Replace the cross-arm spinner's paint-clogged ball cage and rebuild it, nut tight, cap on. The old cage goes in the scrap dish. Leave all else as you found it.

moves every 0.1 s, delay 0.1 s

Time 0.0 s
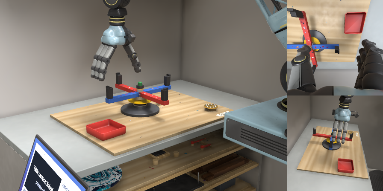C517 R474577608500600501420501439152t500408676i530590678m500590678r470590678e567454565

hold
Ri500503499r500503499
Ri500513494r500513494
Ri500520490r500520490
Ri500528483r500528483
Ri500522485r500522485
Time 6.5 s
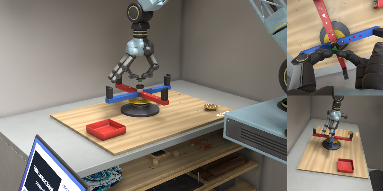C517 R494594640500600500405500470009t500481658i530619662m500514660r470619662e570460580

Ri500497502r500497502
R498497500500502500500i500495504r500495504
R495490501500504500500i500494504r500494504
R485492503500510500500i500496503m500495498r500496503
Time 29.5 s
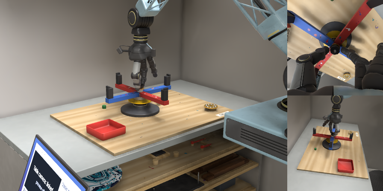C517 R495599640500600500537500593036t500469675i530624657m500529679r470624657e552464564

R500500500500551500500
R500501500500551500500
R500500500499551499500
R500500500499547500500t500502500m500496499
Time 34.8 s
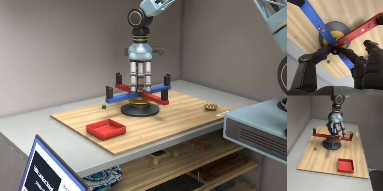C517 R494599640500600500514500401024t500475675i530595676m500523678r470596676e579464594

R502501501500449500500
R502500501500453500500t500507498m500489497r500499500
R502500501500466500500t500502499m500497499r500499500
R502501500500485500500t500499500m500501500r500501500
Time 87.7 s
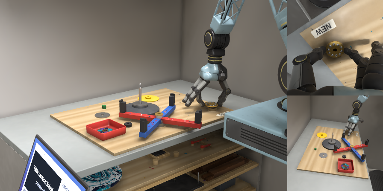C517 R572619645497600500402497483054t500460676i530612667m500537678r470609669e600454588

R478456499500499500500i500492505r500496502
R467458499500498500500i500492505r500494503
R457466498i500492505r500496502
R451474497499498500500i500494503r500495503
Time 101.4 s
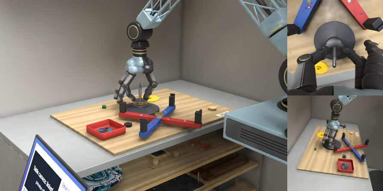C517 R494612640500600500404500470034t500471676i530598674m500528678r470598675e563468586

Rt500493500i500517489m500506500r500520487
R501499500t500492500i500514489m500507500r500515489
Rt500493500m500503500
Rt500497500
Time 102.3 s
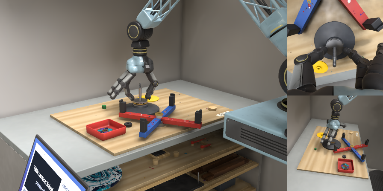C517 R494611640500600500404500470049t500463676i530624657m500535678r470624657e563467586

R502466511
R505466525t500497500m500503500
R509475541t500494500m500507500
R512490554500500500500t500491500m500510500
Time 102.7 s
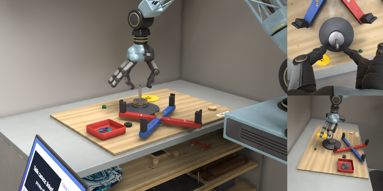C517 R495599646500600500404500470055t500460676i530625657m500538678r470624657e567464584

R513501560t500489500m500511500
R512511559t500489500m500510500
R511518557
R510526549
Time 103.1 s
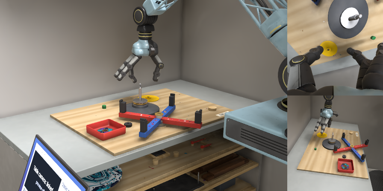C517 R500600669500600500405500470078t500449676i530625657m500550678r470624657e569471596

R508532538
R505532523
R502527510501499500500
R500517502
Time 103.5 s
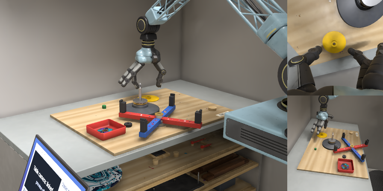C517 R503612683500600499405500470082t500446676i530625657m500552678r470624657e567483607

hold
hold
hold
R500500500
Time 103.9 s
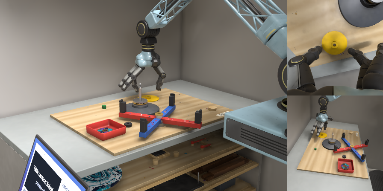C517 R503615683500600500405500470083t500446676i530625657m500552678r470624657e566485609

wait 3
R501509500
R502519500
R502523500e494510504
R501518501t500502500m500498500
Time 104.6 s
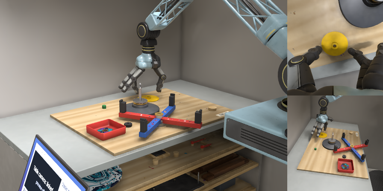C517 R503619683500600500405500470083t500446676i530625657m500552678r470624657e566487610

R500510500t500505500m500495500
hold
Rt500505500m500495500
Rt500505500m500495500
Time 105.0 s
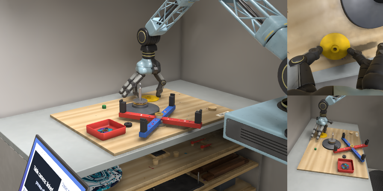C517 R503624684500600500405500470076t500449676i530625657m500549678r470624657e564489610

Rt500505500m500495500
Rt500505500m500495500
Rt500505500m500501500
Rt500501500m500499500
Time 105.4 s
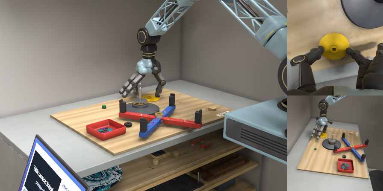C517 R503624684500600500405500470067t500454676i530625657m500544678r470624657e564489610

R500501500t500506499i500497503m500490499r500498502
Rt500511498i500493506m500480496r500494505
Rt500516497i500493506m500473494r500493506
Ri500492506r500492506
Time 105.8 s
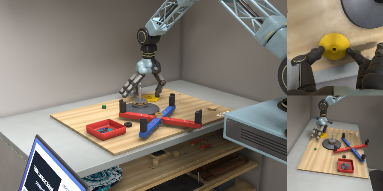C517 R503624684500600500405500470067t500455676i530622659m500545678r470623659e564489610

Ri500492506r500492506
Ri500492506r500492506
Ri500492505r500492505
R501495500i500492505r500492505
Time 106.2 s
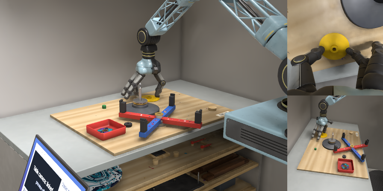C517 R503624684500600500405500470067t500455676i530612667m500545678r470613667e564489610

R501486500i500492505r500492505
R499471496i500492505r500492505
R497457490i500493504r500493504
R495451481
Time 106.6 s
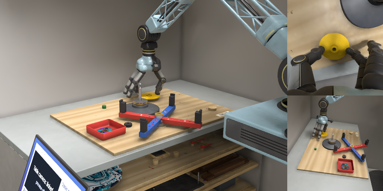C517 R503619683500600500405500470067t500455676i530603673m500545678r470603673e566486609

R494452471
R492458462
R490464455i500498501r500498500
R488470450
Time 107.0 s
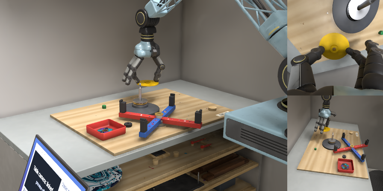C517 R501600673500600501405500470067t500455676i530599675m500545678r470599675e569473598

R488473449r500498501
R488475449r500498501
R489478450
R491487459499501500500
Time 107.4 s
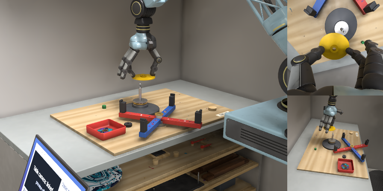C517 R497589653500600501405500470067t500455676i530597676m500545678r470596676e571462585

R494499473
R497507488
R499507496
hold
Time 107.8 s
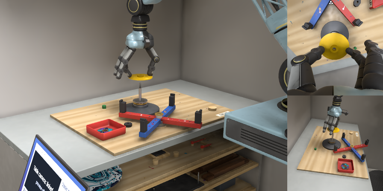C517 R494587641500600501404500471067t500455676i530597676m500545678r470595676e572458578

hold
hold
hold
hold
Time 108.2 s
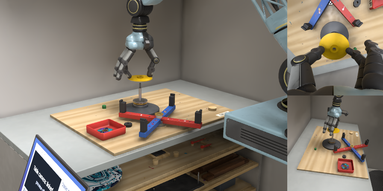C517 R494587640500600500404500470067t500455676i530597676m500545678r470595676e571458578

hold
R500505500
R500511500
R500516500
R500517500
